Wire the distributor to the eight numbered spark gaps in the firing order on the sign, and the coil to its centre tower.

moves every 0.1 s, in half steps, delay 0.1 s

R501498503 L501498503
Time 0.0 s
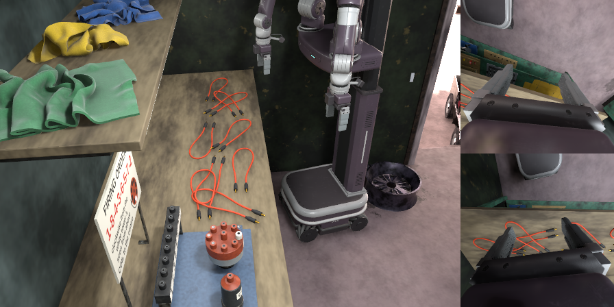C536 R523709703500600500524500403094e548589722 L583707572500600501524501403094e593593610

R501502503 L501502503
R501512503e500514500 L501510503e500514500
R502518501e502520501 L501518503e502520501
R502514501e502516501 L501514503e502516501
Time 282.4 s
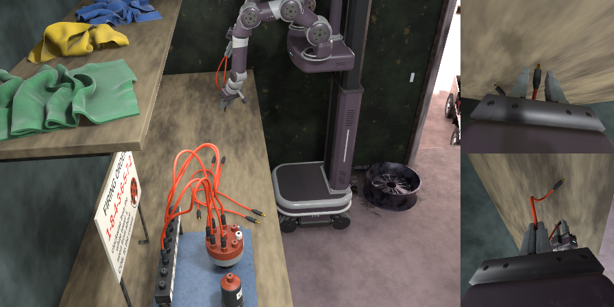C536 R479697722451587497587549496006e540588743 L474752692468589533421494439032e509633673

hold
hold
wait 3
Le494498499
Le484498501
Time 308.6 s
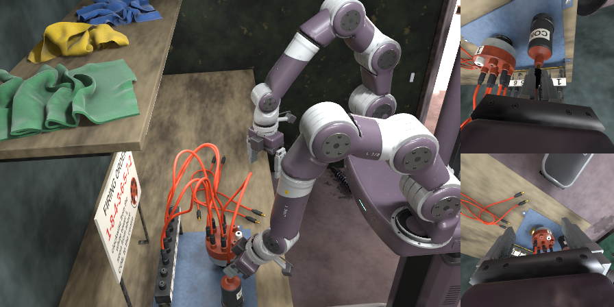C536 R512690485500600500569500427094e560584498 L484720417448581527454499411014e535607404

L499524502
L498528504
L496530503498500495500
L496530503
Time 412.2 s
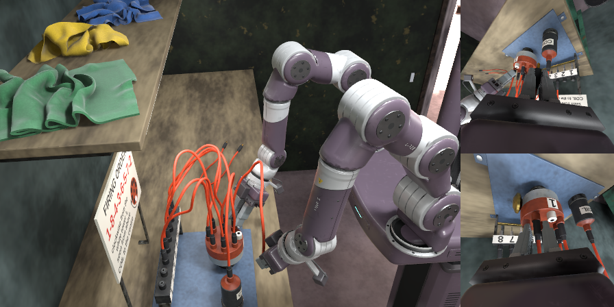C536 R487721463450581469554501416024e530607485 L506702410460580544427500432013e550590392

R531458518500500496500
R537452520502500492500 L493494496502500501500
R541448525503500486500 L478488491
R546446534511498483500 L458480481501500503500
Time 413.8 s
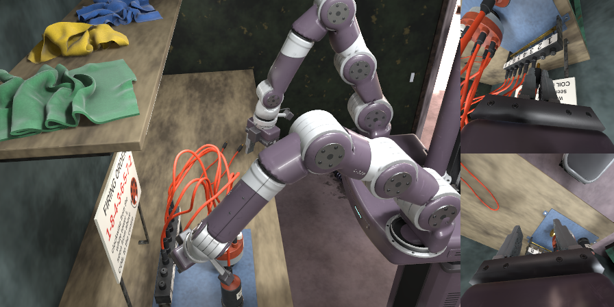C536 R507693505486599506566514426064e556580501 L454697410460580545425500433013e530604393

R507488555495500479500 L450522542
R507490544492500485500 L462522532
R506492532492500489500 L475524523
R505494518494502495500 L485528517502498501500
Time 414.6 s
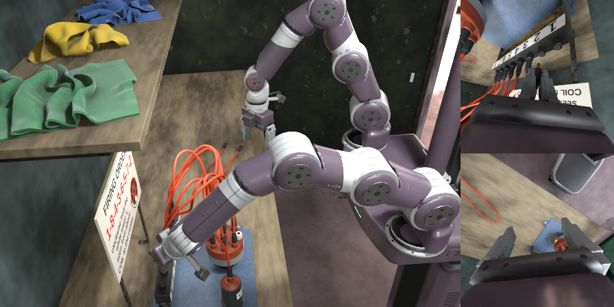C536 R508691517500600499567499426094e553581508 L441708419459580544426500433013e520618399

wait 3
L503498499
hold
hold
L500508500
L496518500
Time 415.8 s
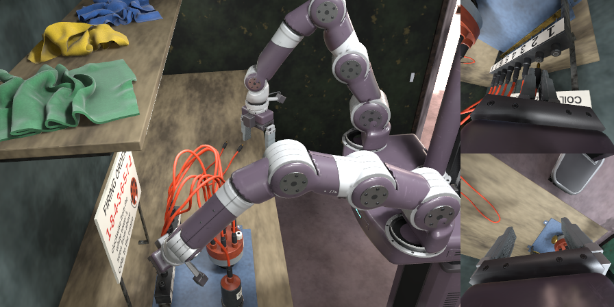C536 R508691517500600499567499426094e553581508 L440713419460580544426500433013e518623399

L503518499
L503520499
L503524499
L503528499
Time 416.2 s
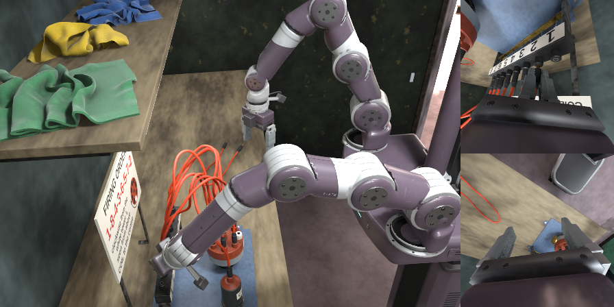C536 R508691517500600499567500426094e553581508 L440716419459579545426500433013e517625399

L502528501497500496500
L500534500
L500536500
L500540500
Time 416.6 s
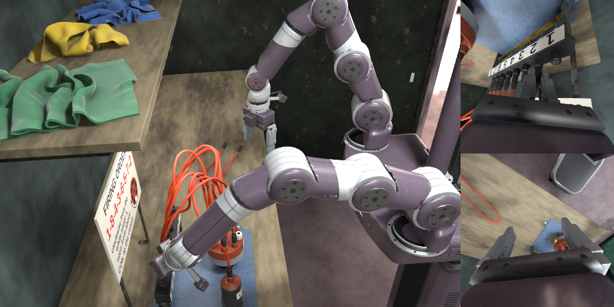C536 R509691517500600499567500426094e553581508 L440717419459579545426499433013e516627399

L499540502496498494500
L499540502
hold
L499538502
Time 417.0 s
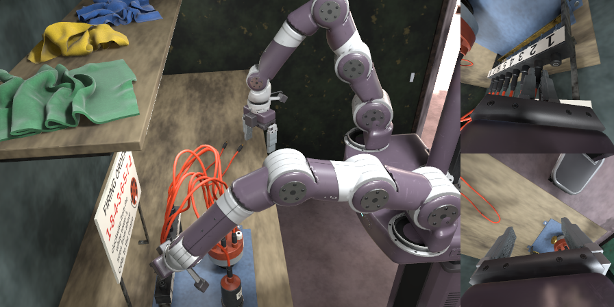C536 R509690517500600499567500426094e553581508 L440718419459580544426500432013e516628399

L502520501499500497500
L503502499500500500500
L503498499
hold
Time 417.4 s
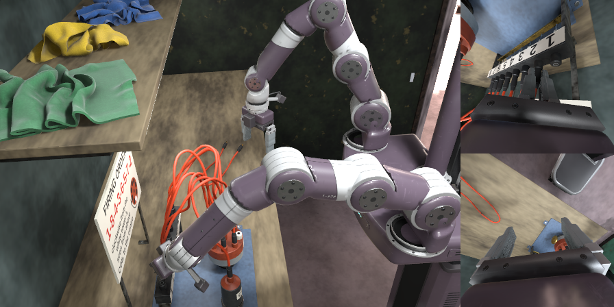C536 R507691517500600499567499426094e553581508 L440718419459580545426500432013e516627399

L503498499
hold
L503500499
L503508499
L502516501499500497500
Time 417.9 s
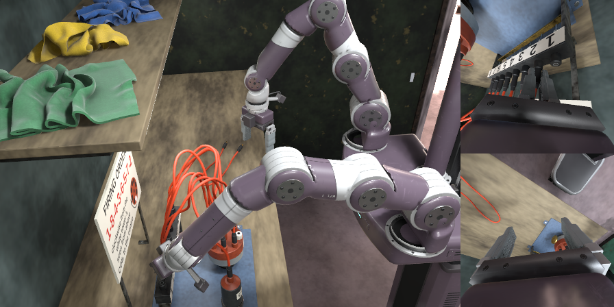C536 R508691517500600499567499426094e553581508 L440718419459580545426500433013e516627399

L502524501497500496500
L500532500
L500538500499500497500
L500542500500500500500
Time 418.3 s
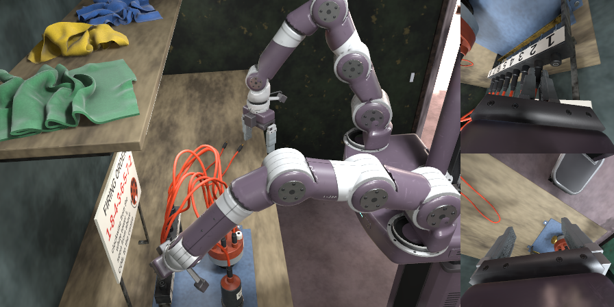C536 R508690517500600499567500426094e553581508 L440718419459580545426500433013e516628399

L500544500502500501500
L500544500502498501500
L500544500497498496500
L500542500492500489500
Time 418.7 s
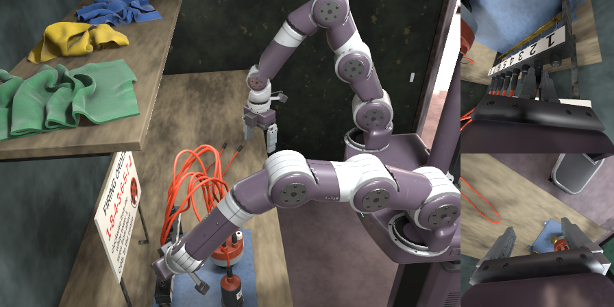C536 R509690517500600499567500426094e553581508 L440718420456577547426499433014e516629398

L501544503489500486500
L501544503487498487500
L501542503487498487500
L499542502488500488500
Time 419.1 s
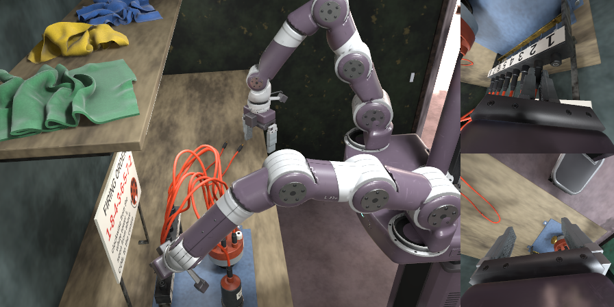C536 R509690517500600499567500426094e553581508 L440718420459580544426499432014e516629399

L499542502493500492500
L500542500497500496500
L500542500501500498500
L502538501501500498500
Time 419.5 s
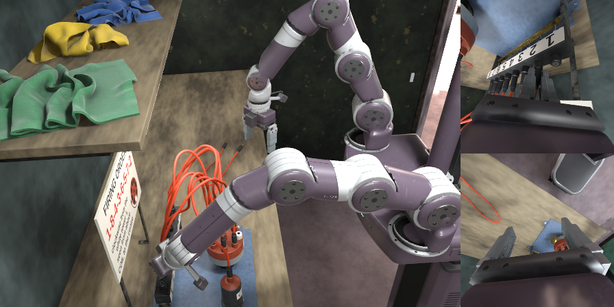C536 R509690517500600499567500426094e553581508 L440718420460581543426499432014e516629400

L503520499501500498500
L504500497501500498500
L504496497
L504496500500500500500
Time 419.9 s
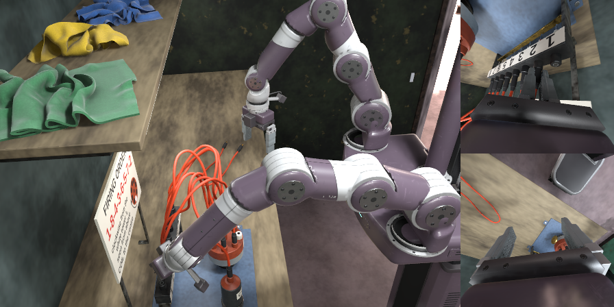C536 R508691517500600499567499426094e553581508 L440718419459580545426500432014e516627399

hold
hold
L503496499500500500510
hold
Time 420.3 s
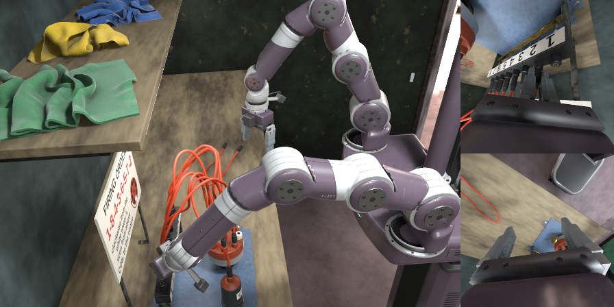C536 R508691517500600500567499426094e553581508 L440718419459580545426500432014e517627399

hold
hold
L504496497
L510486489
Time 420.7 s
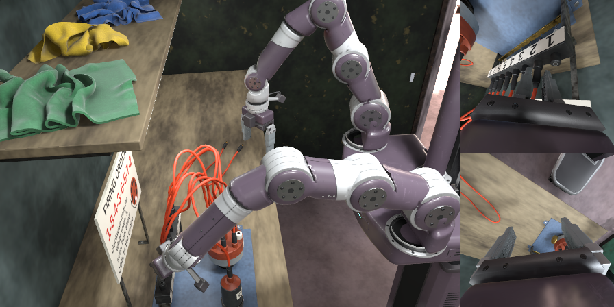C536 R508691517500600499567499426094e553581508 L440718419459580545426500432024e517626399

L518472482
L526462475
L528460469
L534458463499498497500
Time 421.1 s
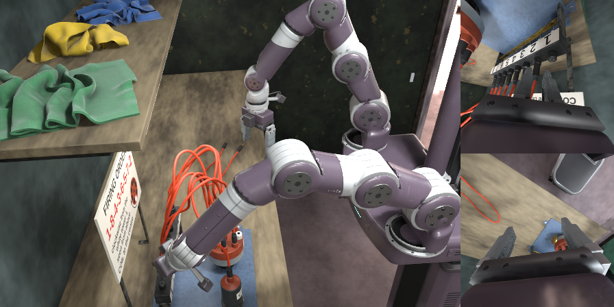C536 R508691517500600499567499426094e553581508 L444712415459579544426500432024e519621397

L541458458497494496500
L553456451496492496500
L568456444496490496500
L585462446497490496500
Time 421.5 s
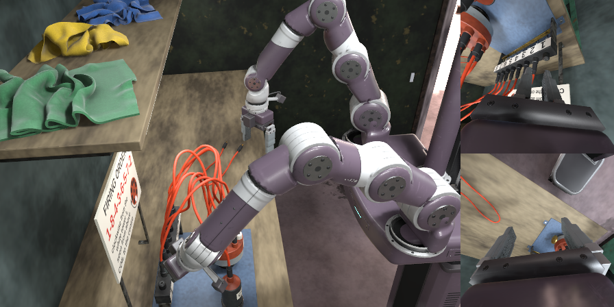C536 R508691517500600499567499426094e553581508 L453703406458581541430500429024e526610393

L595472453499490497500
L601482463499490497500
L605490472498490495500
L610496481495492493500
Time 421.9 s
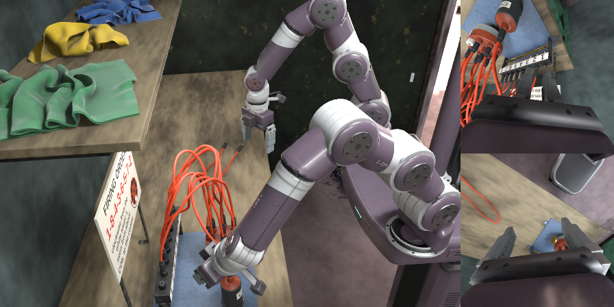C536 R508691517500600499567499426094e553581508 L473697396456582537436500423024e538597390

L611500488492496489500
L612504495490498488500
L613504498489500486500
L611504501489500486500
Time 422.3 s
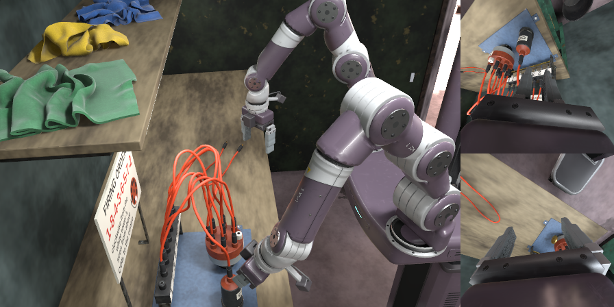C536 R508691517500600499567499426094e553581508 L496697394460586530438499421024e551588390

L604506502489500486500
L583506503493500488500
L558504504495502491500
L530502502496502494500
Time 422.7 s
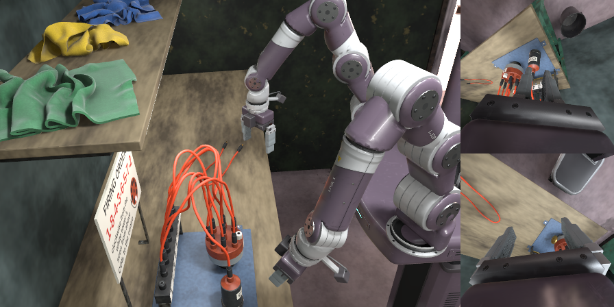C536 R508691517500600499567499426094e553581508 L515697394467591525439499421024e561583393

hold
L504500500
hold
B500499500
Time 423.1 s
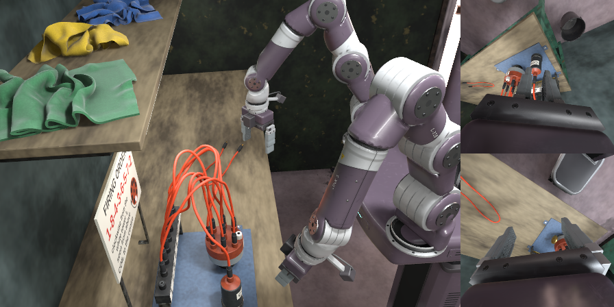C536 R508691517500600500567499426094e553581508 L517698395469592524438500422024e562582393

B501493500
B503483500
B505470500
B507458500
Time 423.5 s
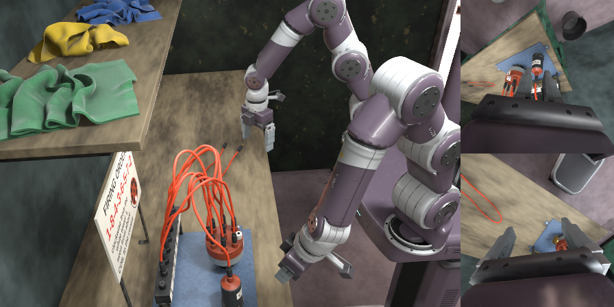C536 R507690520500600500567500426094e552581512 L517698398469592524438500422024e562582397

B508449500
L499498506500500500500 B509442500
B510438499
B510436499
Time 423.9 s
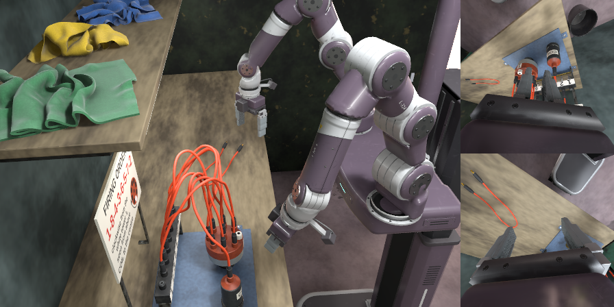C536 R502691544500600499567499426094e548581532 L512698422469592524438500422024e558582417

B510437500
B510441500
B509447500
B507455500
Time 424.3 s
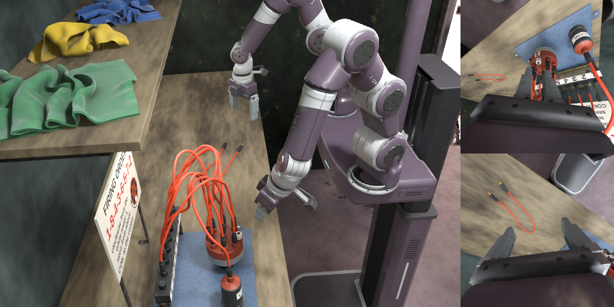C536 R497691571500600499567499425094e543581559 L506698448469592524438500422024e552582443

B505465500
L505500494 B503478500
B502490500
hold
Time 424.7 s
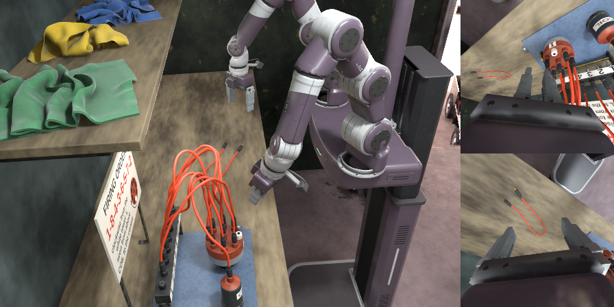C536 R494691584500600499567499425094e540581574 L504698462469592524438500422024e549582459

hold
hold
hold
hold
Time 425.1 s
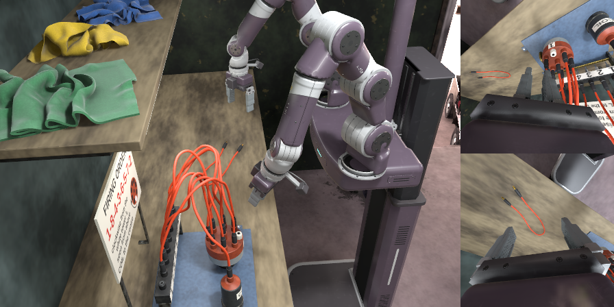C536 R494691583500600500567500425094e540581575 L504698460469592524438500422024e549582459

hold
hold
hold
R494512490500504500460
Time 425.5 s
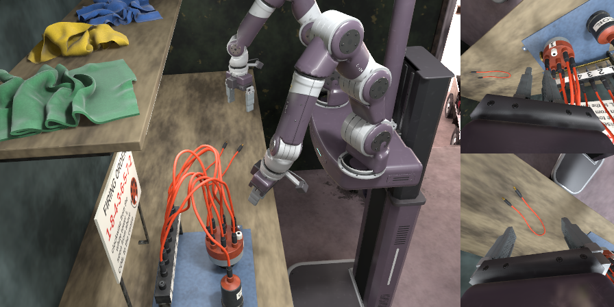C536 R494691583500600499567499425094e540581575 L504698461469592524438500422024e549582459

R484528483500506500460
R473548473500510500460
R464562464500516500470
R459572457500518500500
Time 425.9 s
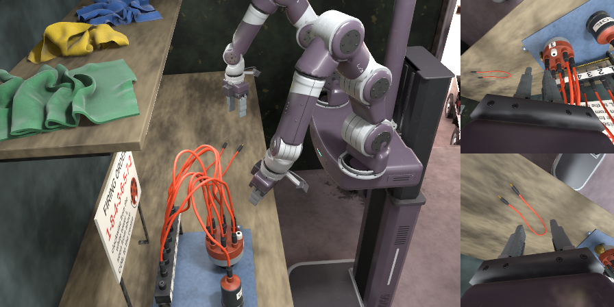C536 R490699579501600500562499422036e533584574 L504698461469592524438500422024e549582459

R456576454499520502500
R457576452499522502500
R457576452499522502500
R454576453501522503500
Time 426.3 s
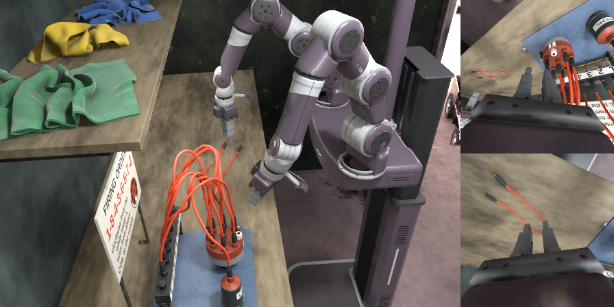C536 R480715569501600500549499413024e518596569 L504698461469592524438500422024e549582460

R454578453501524503500
R454578453499524502500
R456576454499524502500
R457574456498524504500
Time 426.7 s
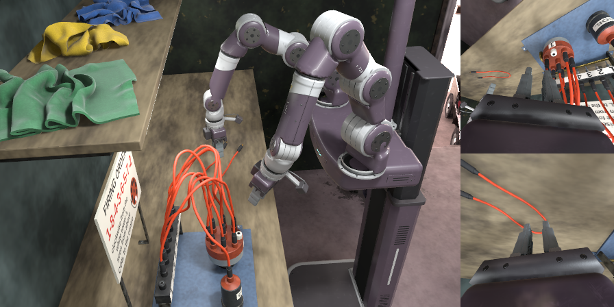C536 R470732559501600501534500406024e506612563 L504698461469592524438500422024e549582460

R460568460498524504500
R467552468499520502500
R478536476499514502500
R488518488
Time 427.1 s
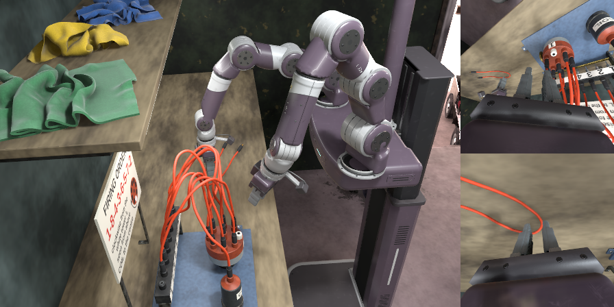C536 R462745551501600500519500402024e499627557 L504698461469592524438500422024e549582460

hold
hold
hold
hold
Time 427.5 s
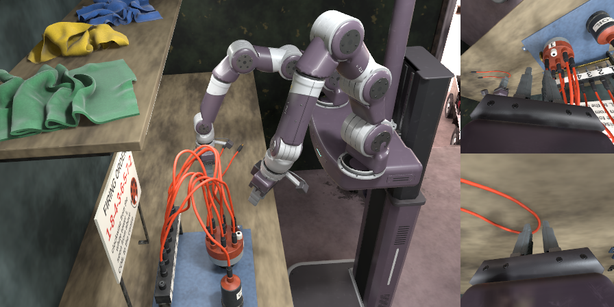C536 R461747550500600500517500402024e498630556 L504698461469592524438500422024e549582459

R498512499500498500500
R496526498500496500500
R497532496499496502500
R497532496499496502500
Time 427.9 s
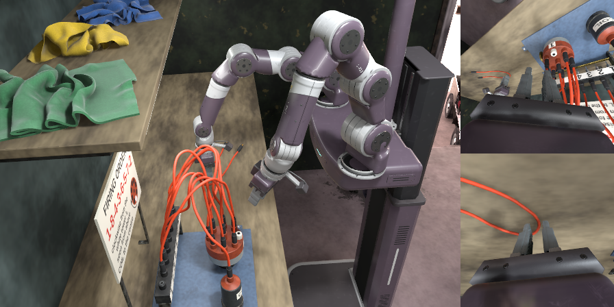C536 R461751550500600500519500402024e498633556 L504698461469592524438500422024e549582459

R498528499
R500522500
R502518501
R502516501
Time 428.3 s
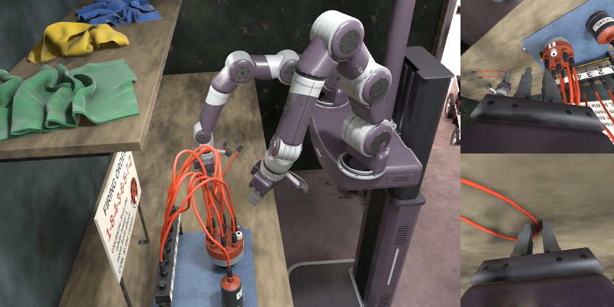C536 R460757549500600500521500402024e496639555 L504698461469592524438500422024e549582459

R502510501
hold
hold
R502500501500498500476
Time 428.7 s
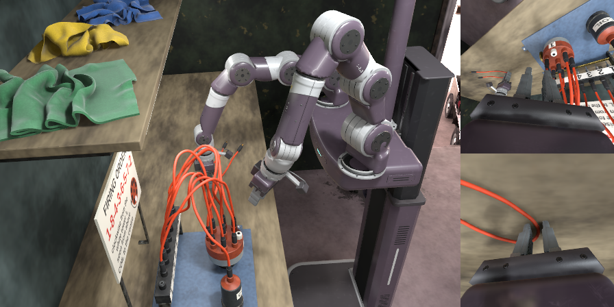C536 R460758549500600500521500402024e496641555 L504698461469592524438500422024e549582459

hold
hold
hold
hold
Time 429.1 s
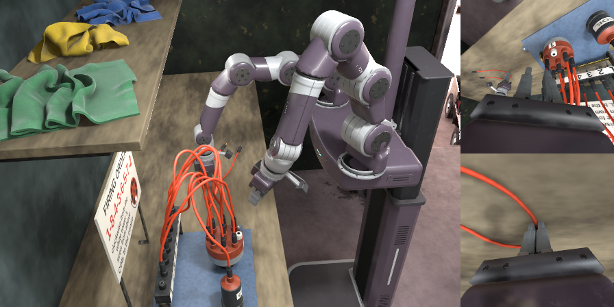C536 R460758550500600500521500402006e496641555 L504698461469592524438500422024e549582459

hold
R503480499
R503460499
R504442500501496503500
R509434504501490503500
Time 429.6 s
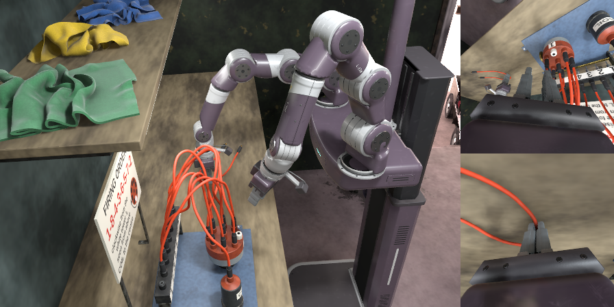C536 R460753549499600500522500402006e497637555 L504698461469592524438500422024e549582459

R511432505502482505500
R512434508503476508500
R513430509505470509500
R515428510505468509500
